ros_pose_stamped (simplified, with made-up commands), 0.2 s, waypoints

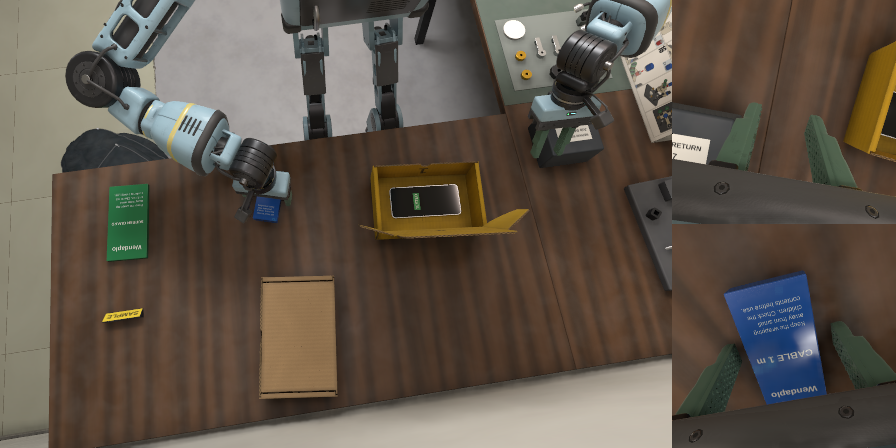R 393 -263 12, -1 1 -100, -29 -96 0, 80. L 424 332 143, 43 -2 -90, -2 -100 1, 40. Base. Camera 747 -172 1008, -26 5 -96, 16 99 1
right_pose: {position: {x: 0.3934, y: -0.2628, z: 0.0122}, orientation: {x: -0.989, y: 0.146, z: 0.004, w: 0.003}}
right_gripper: {position: 0.0798}
left_pose: {position: {x: 0.4242, y: 0.3317, z: 0.1429}, orientation: {x: 0.976, y: -0.010, z: 0.218, w: 0.009}}
left_gripper: {position: 0.0396}
base: {forward: 0.0000, left: 0.0000, turn_left: 0.000}

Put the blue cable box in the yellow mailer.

right_pose: {position: {x: 0.3934, y: -0.2630, z: 0.0122}, orientation: {x: -0.989, y: 0.146, z: 0.004, w: 0.003}}
left_pose: {position: {x: 0.4242, y: 0.3317, z: 0.1434}, orientation: {x: 0.976, y: -0.009, z: 0.219, w: 0.010}}
base: {forward: 0.0000, left: -0.0001, turn_left: 0.000}
